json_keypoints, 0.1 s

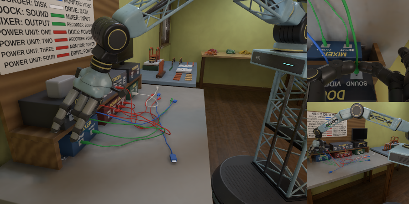R 996 302 148, 36 -7 -93, 33 94 5, 4, tips 0 -17 158, 30 94 177, 0 10 162, -30 94 177. Camera 847 884 421, -12 -93 -35, -99 12 2
{"arm": {"points": [952.7, 311.1, 259.5, 992.0, 291.2, 147.3, 999.8, 313.7, 148.6], "thumb": [0.0, -16.7, 157.7], "index": [30.3, 93.6, 176.6], "middle": [0.0, 10.4, 161.6], "ring": [-30.3, 93.6, 176.6]}}

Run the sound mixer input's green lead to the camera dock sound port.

{"arm": {"points": [958.7, 308.6, 260.0, 999.2, 290.7, 148.1, 1005.8, 309.5, 149.2], "thumb": [0.0, -7.5, 152.4], "index": [30.3, 93.5, 176.7], "middle": [0.0, -5.4, 151.6], "ring": [-30.3, 93.5, 176.7]}}
